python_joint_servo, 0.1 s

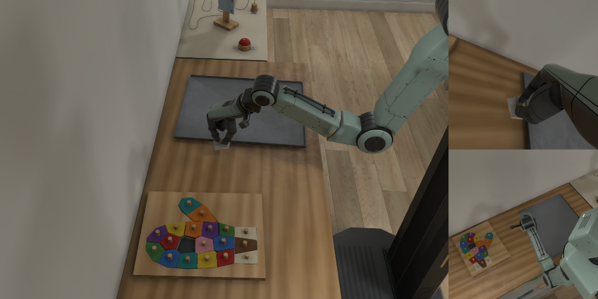R joints 5 11 105 -14 -80 20, 640 -79 69, 2 -2 -100, 89 -45 3, 1, tips 19 41 148, 21 69 151, 8 52 86, -13 48 76. Torso joints 706. Base. Camera 586 976 1046, 3 -72 -70, -100 -5 1
arm.servo_j([0.084, 0.193, 1.836, -0.244, -1.399, 0.342])
arm.gripper.move(0.001)
arm.move_thumb(0.019, 0.041, 0.148)
arm.move_index(0.021, 0.069, 0.151)
arm.move_middle(0.008, 0.052, 0.086)
arm.move_ring(-0.013, 0.048, 0.076)
torso.move(0.706)
base.move(0.000, 0.000, 0.000)

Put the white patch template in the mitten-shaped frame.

arm.servo_j([0.013, 0.203, 1.823, -0.131, -1.368, 0.191])
arm.gripper.move(0.000)
arm.move_thumb(0.019, 0.044, 0.148)
arm.move_index(0.021, 0.066, 0.150)
arm.move_ring(-0.013, 0.049, 0.076)
